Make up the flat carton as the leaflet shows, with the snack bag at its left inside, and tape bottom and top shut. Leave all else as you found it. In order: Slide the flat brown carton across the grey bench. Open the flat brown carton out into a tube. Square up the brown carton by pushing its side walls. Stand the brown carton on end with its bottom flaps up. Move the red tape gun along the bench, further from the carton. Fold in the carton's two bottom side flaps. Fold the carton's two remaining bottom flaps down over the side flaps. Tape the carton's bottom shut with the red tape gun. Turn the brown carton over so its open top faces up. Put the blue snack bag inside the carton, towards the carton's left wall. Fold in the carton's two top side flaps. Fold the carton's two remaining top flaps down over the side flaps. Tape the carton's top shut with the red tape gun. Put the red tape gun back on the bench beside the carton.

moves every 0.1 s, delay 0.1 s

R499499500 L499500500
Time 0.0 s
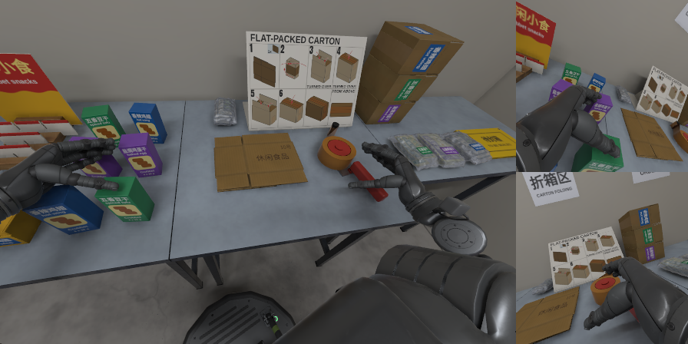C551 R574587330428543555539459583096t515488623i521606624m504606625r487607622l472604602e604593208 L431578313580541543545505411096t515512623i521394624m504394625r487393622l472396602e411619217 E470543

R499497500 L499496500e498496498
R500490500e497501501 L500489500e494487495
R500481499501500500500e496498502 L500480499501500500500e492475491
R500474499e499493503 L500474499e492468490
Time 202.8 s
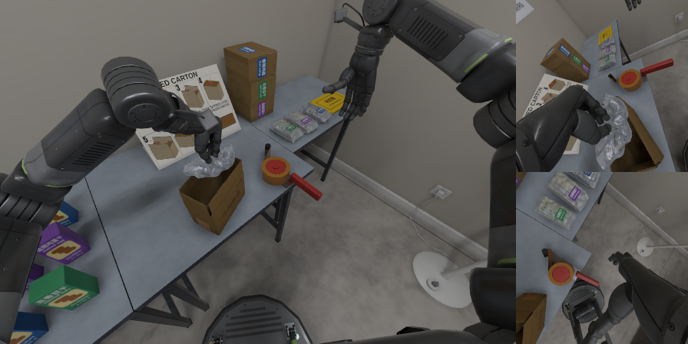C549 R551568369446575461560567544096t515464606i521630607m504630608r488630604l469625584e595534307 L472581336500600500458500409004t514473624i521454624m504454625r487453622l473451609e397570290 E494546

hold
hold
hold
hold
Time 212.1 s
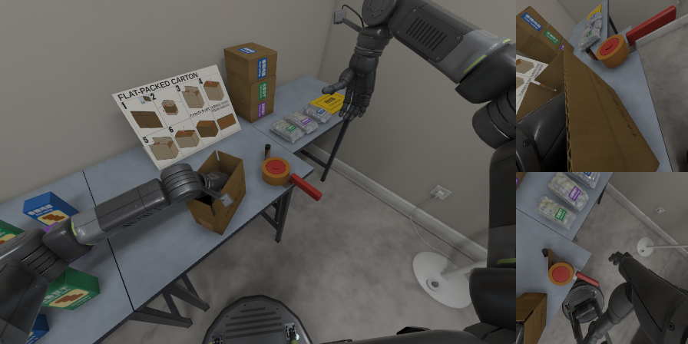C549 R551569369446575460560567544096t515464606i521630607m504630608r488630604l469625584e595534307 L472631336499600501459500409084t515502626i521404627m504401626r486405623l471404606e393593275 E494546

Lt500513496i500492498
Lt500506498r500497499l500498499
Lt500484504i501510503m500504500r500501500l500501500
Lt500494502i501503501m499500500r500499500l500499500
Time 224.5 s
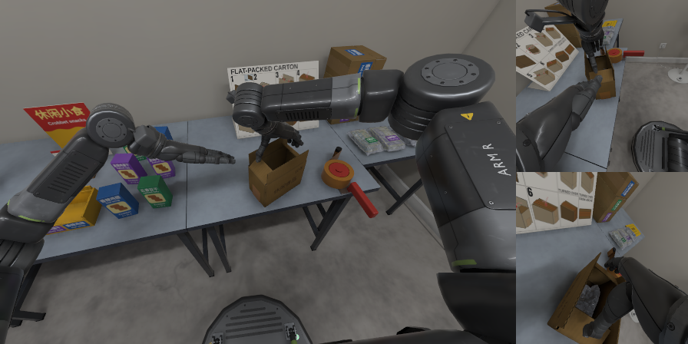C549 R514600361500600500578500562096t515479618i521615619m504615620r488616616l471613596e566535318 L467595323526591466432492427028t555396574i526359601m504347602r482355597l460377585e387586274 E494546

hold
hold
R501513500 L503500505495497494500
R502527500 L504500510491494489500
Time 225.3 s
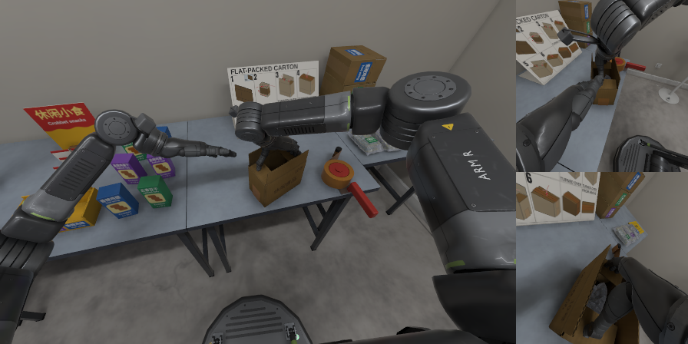C548 R514613362500600501579500562096t514478617i521615619m503616619r488616616l471613596e565542319 L469596330548576456440492420028t555396574i526359601m504347602r482355597l460377585e389589274 E494546

R501525498e495512502 L505501513488492487500
R500516499t501500500m501499501e496506501 L505502513489492487500
Rt500499500 L505501513489492487500
L506502511489492487500
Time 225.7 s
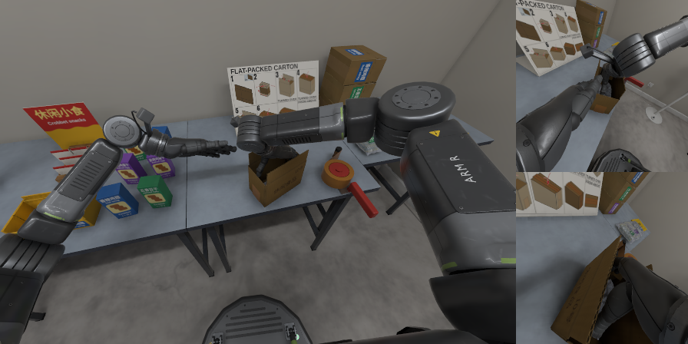C549 R514619362500600500579500562096t516480618i521615619m504614621r488615617l471613596e564545319 L472596335566557451447489416028t555396574i526359601m504347602r482355597l460377585e393594273 E494546

Rm500501500 L507501512489492487500
L509503512489492487500
Rt499498499m499501499 L515504514489493488500
Rr499501499 L524508516490494490500
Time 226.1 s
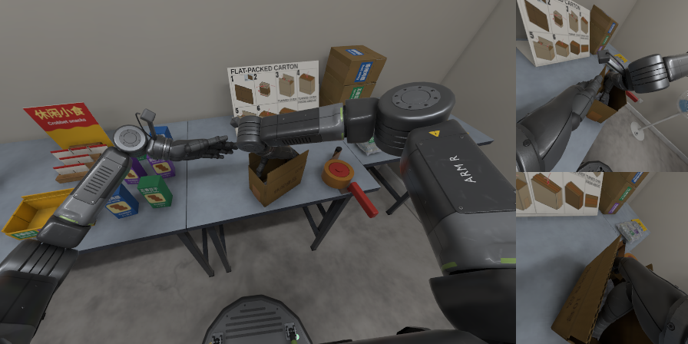C549 R514619362500600500579500562096t516480619i521615619m504614621r488615617l471613596e564545320 L476596340580536452454484413028t555396574i526359601m504347602r482355597l460377585e397599273 E494546

Rt499497498r499502499 L535511519492494491500
L543514520493495492500
R501495499 L548515521494495493500
R501489499t499497498m500501500 L548515521494495494500
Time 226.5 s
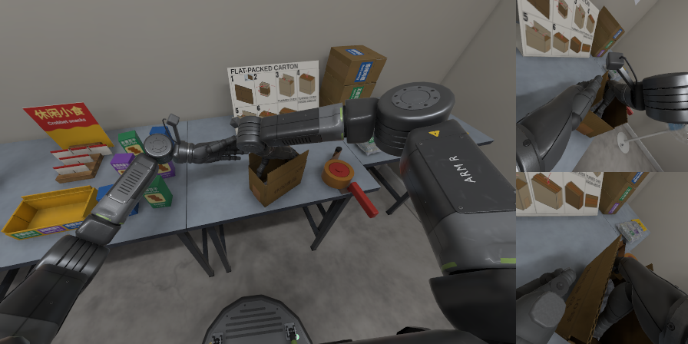C549 R514619361500600500578500562096t515480618i521615619m504615620r487615616l471613596e564545319 L492601349586521454458480412028t555396574i526359601m504347602r482355597l460377585e410605279 E494546

R501478499t500497498 L543514519495495494500
R501469498t499497498 L536512515496496495500
R500462498t501497499r500501500 L522507509497498497500
R501460497t500501501i500498500m500499500r500499501e504478496
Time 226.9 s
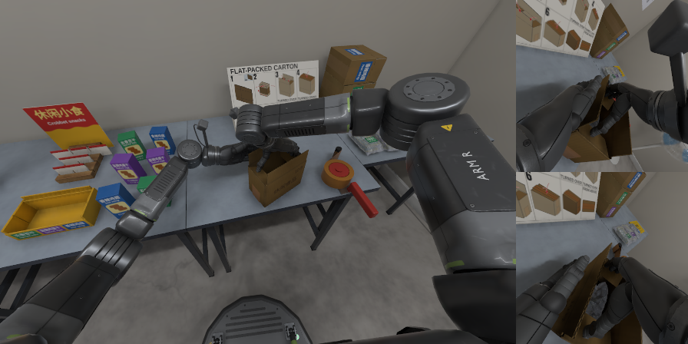C549 R514609361500600500578500562096t515477616i521615619m504615620r487617616l471613596e566540318 L506606356589512457460477411028t555396574i526359601m504347602r482355597l460377585e422607283 E494546

R503453495t501505502i500496501m500498500e506474494 L500499500
R504451493t500501501i500501500m501500500e509472492
R503466494t500501500i500500501m500500501
R502486497t500498500i500502499m500501500
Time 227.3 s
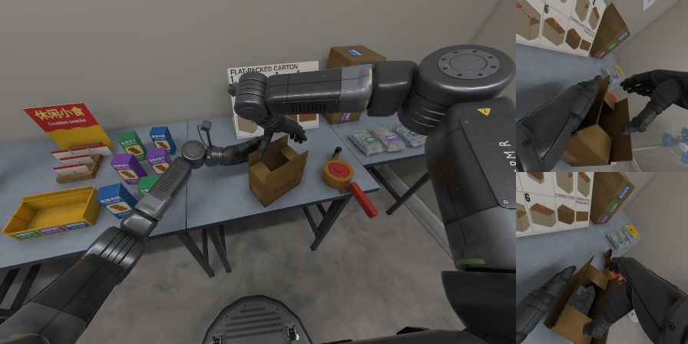C548 R515592360500600501578500562096t515480618i521614620m504615620r487616617l471613596e569530316 L506606356590512457460477411028t555396574i526359601m504347602r482355597l460377585e423607283 E494546

hold
hold
hold
hold
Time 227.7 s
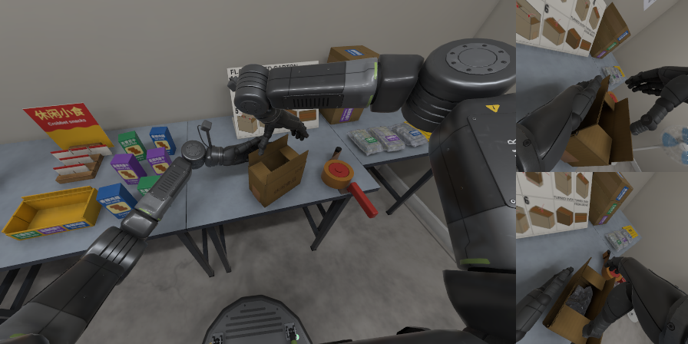C549 R516592359500600500578500562096t515479618i521615619m504615620r487616617l471613596e569530316 L506606356590512457461477411028t555396574i526359601m504347602r482355597l460377585e423607283 E494546

hold
L499498499
hold
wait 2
R504498495504489500500t500504502i500498502m500497502r500496502l500497502 L501499498
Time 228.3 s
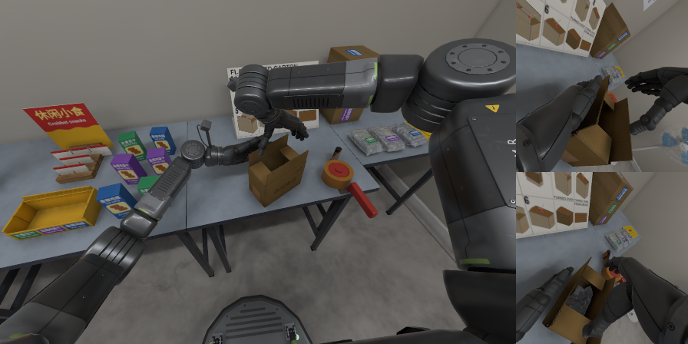C549 R516592359500600500578500562096t515479618i521615619m504615620r487616617l471613596e569530316 L506606356590512457461477411028t555396574i526359601m504347602r482355597l460377585e422607283 E494546

R509498490507479500500t500509505i500492505m500492505r500491505l501492506 L502499497
R512497486509474499500t500512506i500488506m500488505r500487504l501490507 L502500496
R512497486509473499500t500512504i500485504m500488503r500488503l500491506 L503500496
R511497487509473500500t500512502i500488502m500488501r500489501l500490505e539497484 L502500497
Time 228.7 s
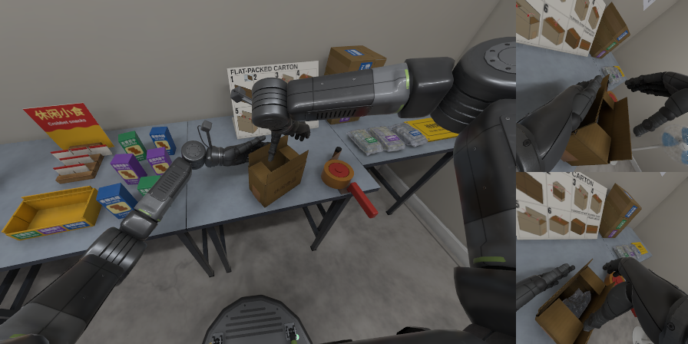C548 R519591356499599511554491583096t515490624i521603625m504603625r487603621l472603603e582529312 L507606355590512457461477411028t555396574i526359601m504347602r482355597l460377585e422607283 E494546

R511497488508473500500i500491501m500488500r500488500l500491504 L501499497
R511497487509473500500t500503500i500490500m500488500r500489500l501492503 L501499497
R511497487509473500500t500503500i500488500m500488500r500489500l500499501 L501499497
R512497487509473500500t500508500i500489500m500488500r500488500l500496502 L502500497
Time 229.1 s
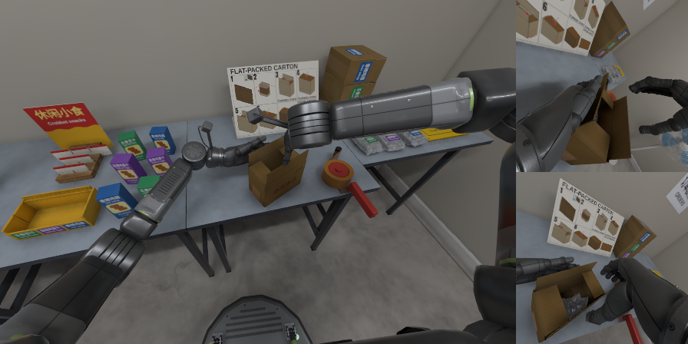C549 R524590351493597522520480596075t515498624i521588625m504588625r487589622l472594607e599530304 L507606354590512457461477411028t555396574i526359601m504347602r482355597l460377585e422608282 E494546

R512497488509473499500t500512500i500489500m500488500r500488500l500491502e544510469 L501500497
R512498487509474499500t500511500i500488500m500488500r500488500e542512466 L501500497
R511497487509474500500t500511500i500489500m500493500r500495500l500489500e539515463 L501499497
R511497487508473500500t500511500i500495500m500495500r500495500l500489500 L501500497500499500500
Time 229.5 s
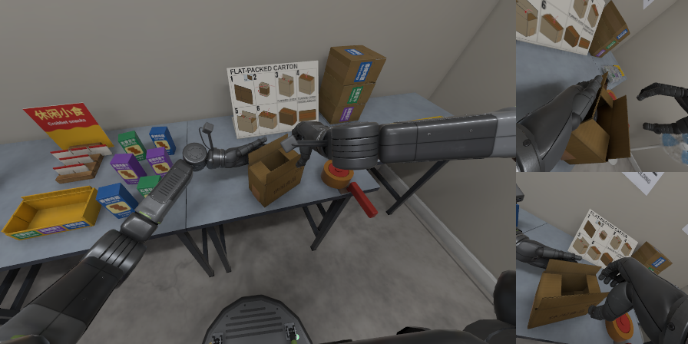C549 R528589347484594530483468593048t515511625i521574626m504574625r487575622l472583609e615535291 L508607354590512457461477411028t555396574i526359601m504347602r482355597l460377585e422608282 E494546

R511497488509473500500t500510500i500496500m500496500r500496500l500490500 L501499497
R511498488509473500500t500501500i500497500m500498500 L501500497
R511499489508474500500t500510498i500492498m500495499 L500500497
R509500491507476500500t500504500i500500499m500499500 L500500497
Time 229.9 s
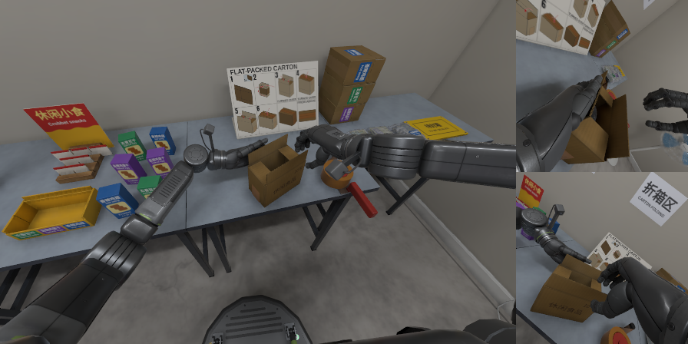C548 R533589343473591533451458576035t515520624i521568625m504570625r487571622l472573609e628542275 L509607353590512458461477411028t555396574i526359601m504347602r482355597l460377585e422609281 E494546

R507505494507480500500t500508499i500498500m500498500e512511478 L500500497
R503512498505486500500t500499500i500504501m500502500e506514491 L501499497
R500521502503492500500t500499500e502512501 L502499497
R497526505 L502499496
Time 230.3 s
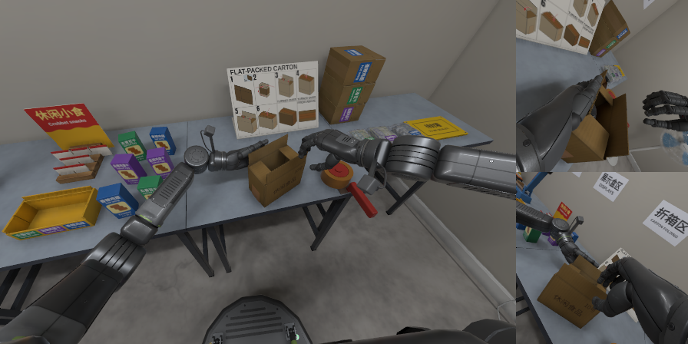C548 R535594342466588532436453561031t515524624i521569625m504570625r487571622l472573609e630547270 L509607352590512458462477411028t555396574i526359600m504347602r482355597l460377585e422609281 E494546

R496527507 L501499496i501497496
R493521509 Li501497495
R491514511 L500499498i500497495
R489507513 L500499498i500497495
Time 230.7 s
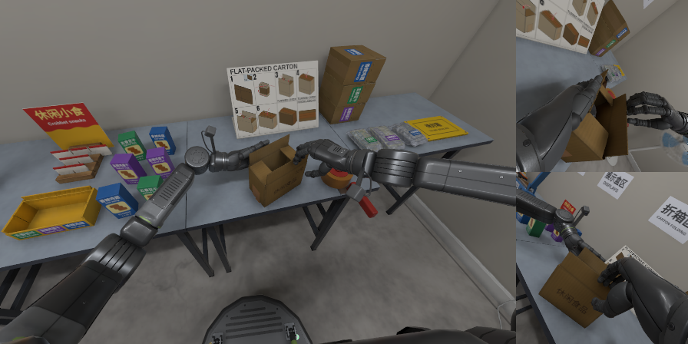C549 R532602346465588532436453560031t515524624i521570625m504569624r487570622l472573609e628551275 L510607351590512458462477411029t555396574i527357598m504347602r482355597l460377585e421610280 E494546

R488504514 Li500498495
R487507515
R488511515m500503502r500502500 Li500501498
R491515513m500504502r500503500 Lm500502502
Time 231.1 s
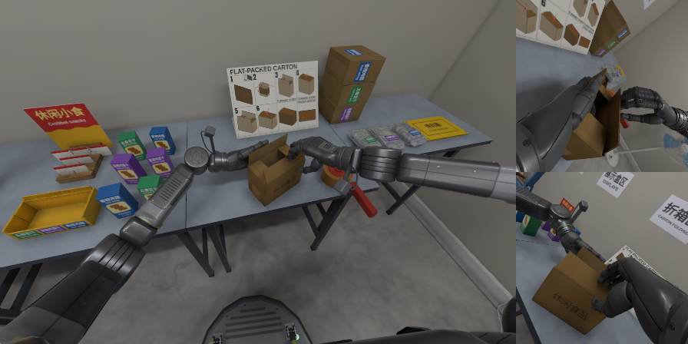C548 R528605352465588533436452560030t515524624i521569625m504568624r487570621l472573609e624553282 L509607352590512459462477410031t555396574i527356594m504345600r482354596l460377585e421610280 E494546

R494517511 Li500500501
R497517508m499504502 Li500499500m500502503
R500516506r500499500 Li500499501r500502502
R501511503m499505502r500499500 Li500501502m500503503
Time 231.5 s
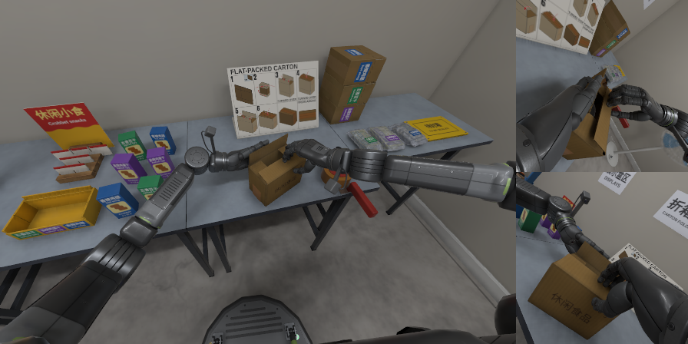C548 R527610355465588533436452560032t515524624i521570625m504570625r487572621l472573609e623557285 L510607352590512459462477410031t555396574i527355594m504345601r482354596l460377585e421610280 E494546

Rm499504502 Lm500503503
Li500501502r500502502
Rm500502502 Lm500503503
Li500501502r500502503
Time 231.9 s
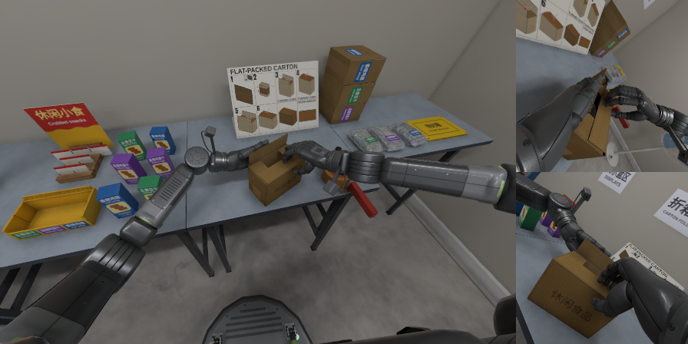C548 R527611355465588533436452560033t515523624i521570625m503572626r487571621l472573609e622558285 L510607352590512459462477410031t555396574i527355596m504346601r482355597l460377585e421610280 E494546

Rm500500501 Li500501500
Li501500500m500503504
Li500500499r500503502
Rm500499501 Li500502502
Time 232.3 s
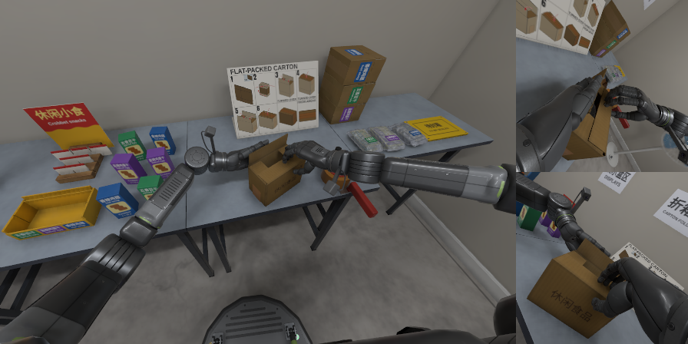C548 R527611355465588533436452560033t515523624i521570625m504572626r487571621l472573609e622558285 L510607352590512459462477410031t555396574i527355596m504346601r482355597l460377585e421610280 E494546

L501494498i500501501r500502502
L500486498500502499500i500501501m500504504r500503503
Rm500499501 L499477499e495490508
L498473499500503499500
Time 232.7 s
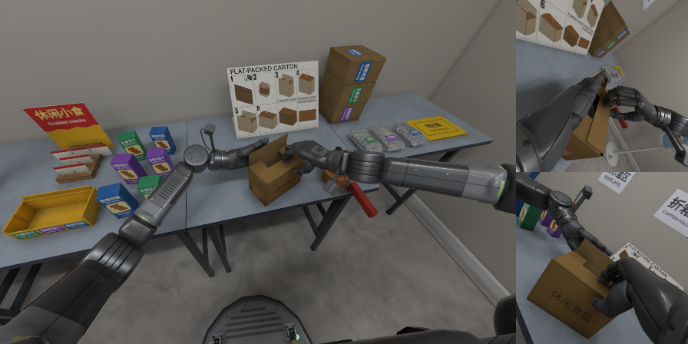C548 R527611355465588533436452560033t515523624i521570625m504572626r487571621l472573609e622558285 L509603352590512459462477410029t555396574i527357597m503347602r482356598l460377585e420608281 E494546

Rm500499500 L498475498501503500500m502503503r501501502
Rm500498500 L499478497503503501500
L501486495507503505500
L503496491514503510500
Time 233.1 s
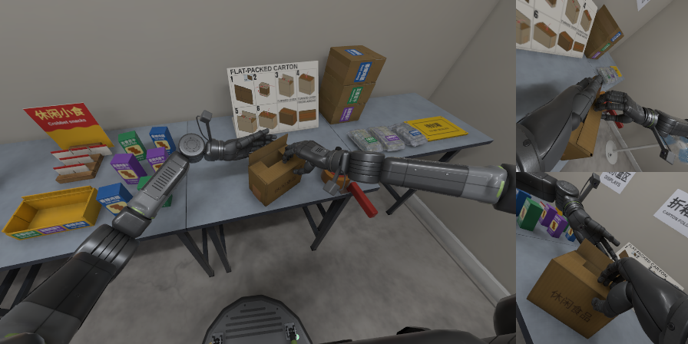C548 R527611356465588533436452560033t515523624i521570625m504571626r487571621l472573609e622558285 L509596351589516457460479411029t555396574i527357597m504348603r482356599l460377585e418604284 E494546

L504505488519503514500
Rm500498500 L504509486521504516500m502502503r501500500
Rm500498500 L503511486522504516500
L501513487522505516500
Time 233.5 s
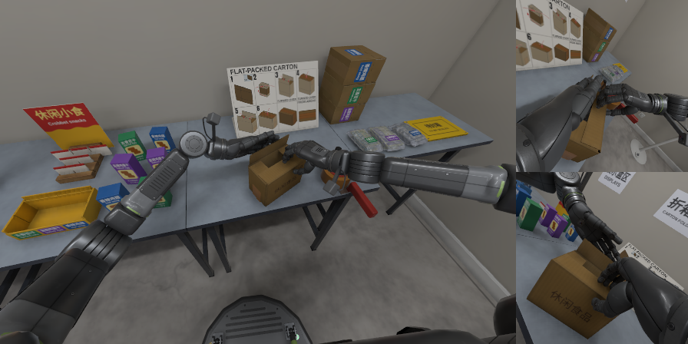C548 R527611355465588533436452560032t515523624i521570625m504570625r487571621l472573609e622558285 L510600347580546462459496409031t555396574i527357597m504344599r483356598l460377585e414602285 E494546

L498514487521506516500m502504505
L496514487521507516500
L494515487520507516500r500500499
Rm500500501r500499500l500499500 L491515487518507516500m503507509r499500499
